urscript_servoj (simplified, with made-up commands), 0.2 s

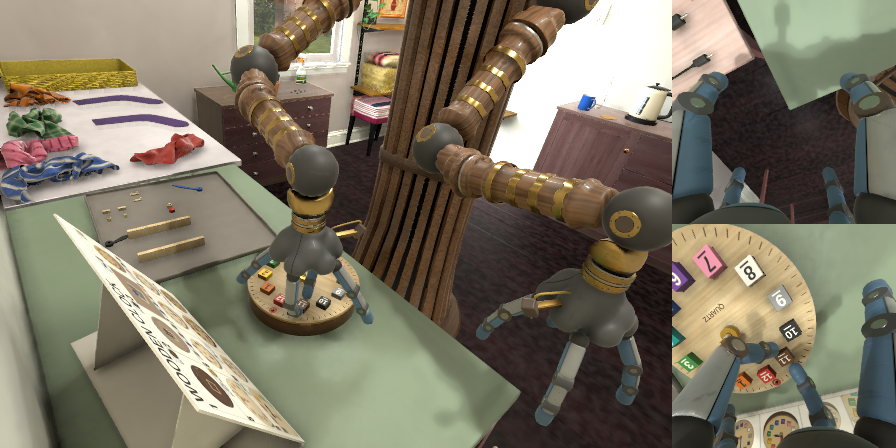R joints 18 60 -87 75 60 -85 46, 716 2 62, 0 0 -100, 98 20 0, 29, tips 0 -24 178, 133 0 168, 0 24 179, -134 0 167. L joints -30 45 78 98 -45 -104 33, 629 439 106, 0 0 -100, 0 -100 0, 195, tips 0 110 179, 110 0 179, 0 -110 179, -110 0 179. Torso joints 431. Base. Camera 1187 285 603, -76 -37 -54, -50 86 10
right: servoj([0.3203, 1.0457, -1.5263, 1.3129, 1.0478, -1.4803, 0.7998])
right: rq_move(218)
right: set_thumb([0.000, -0.024, 0.178])
right: set_index([0.133, 0.000, 0.168])
right: set_middle([0.000, 0.024, 0.179])
right: set_ring([-0.134, 0.000, 0.167])
left: servoj([-0.5308, 0.7807, 1.3603, 1.7167, -0.7881, -1.8198, 0.5774])
left: rq_move(0)
left: set_thumb([0.000, 0.110, 0.179])
left: set_index([0.110, 0.000, 0.179])
left: set_middle([0.000, -0.110, 0.179])
left: set_ring([-0.110, 0.000, 0.179])
set_torso([0.431])
set_base([0.000, 0.000, 0.0000])

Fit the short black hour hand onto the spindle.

right: servoj([0.3254, 1.0607, -1.5224, 1.3330, 1.0599, -1.4967, 0.8092])
right: rq_move(217)
right: set_index([0.145, 0.000, 0.159])
right: set_middle([0.000, 0.025, 0.179])
right: set_ring([-0.143, 0.000, 0.160])
set_base([0.000, 0.000, 0.0001])
